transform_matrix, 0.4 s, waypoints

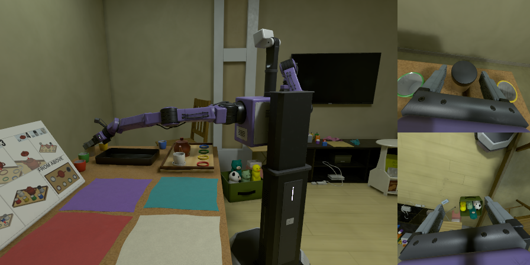R 474 -491 259, 0 0 -100, 0 100 0, 94. L 419 931 67, 39 75 -53, 89 -46 0, 77. Base. Camera -950 782 410, 91 -34 -22, -35 -94 -1
right matrix: -1.000 0.000 0.001 0.474 0.000 1.000 0.000 -0.491 -0.001 0.000 -1.000 0.259; gripper: 0.094
left matrix: 0.242 0.887 0.393 0.419 0.474 -0.461 0.750 0.931 0.847 0.005 -0.532 0.067; gripper: 0.077
base: 0.000 0.000 0.000

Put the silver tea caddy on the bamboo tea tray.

right matrix: -1.000 0.000 0.001 0.474 0.000 1.000 0.000 -0.492 -0.001 0.000 -1.000 0.258
left matrix: 0.242 0.890 0.386 0.425 0.479 -0.455 0.751 0.944 0.844 0.003 -0.536 0.053
